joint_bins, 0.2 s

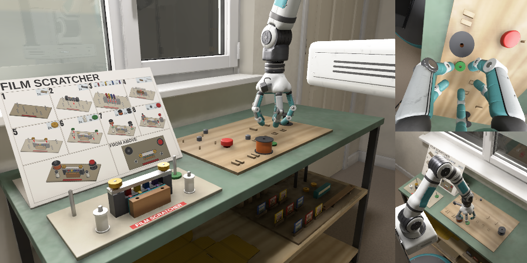R joints -8 34 125 1 21 23, 468 57 855, 0 1 -100, 96 -29 -1, 56, tips 0 -36 147, 34 -11 146, 21 29 147, -21 29 147, -34 -11 147. Torso joints 734. Base. Camera -280 626 1103, 88 -37 -29, -39 -92 -2

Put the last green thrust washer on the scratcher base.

130 144 123 128 116 127 90 128 128 128 128 128 128 128 128 128 128 128 128 128 128 128 128 128 128 128
